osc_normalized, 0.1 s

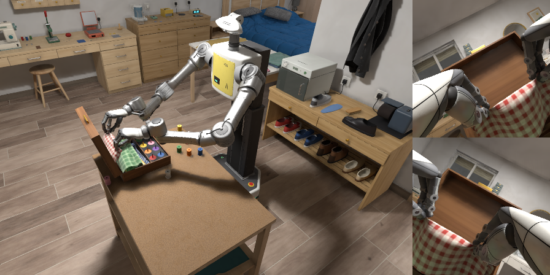R 854 -47 192, 64 20 -74, 75 7 66, 0, tips 17 39 134, 25 51 135, 3 52 135, -11 50 131. L 853 100 192, 64 -20 -74, -75 6 -66, 0, tips 17 -39 133, 24 -50 134, 5 -49 134, -11 -51 132. Base. Camera 1090 1250 1054, -46 -67 -59, -83 55 2

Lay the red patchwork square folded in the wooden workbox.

[0.005, 0.001, -0.032, 0.000, 0.000, 0.000, 1.00, 0.000, 0.000, 0.000, 0.000, 0.000, 0.000, 0.000, 0.000, 0.000, 0.000, 0.000, 0.000, 0.004, 0.002, -0.028, 0.000, 0.000, 0.000, 1.00, -0.005, 0.033, 0.023, 0.005, -0.018, 0.010, 0.000, -0.012, 0.011, 0.000, 0.000, 0.000, 0.000, 0.000, 0.000]
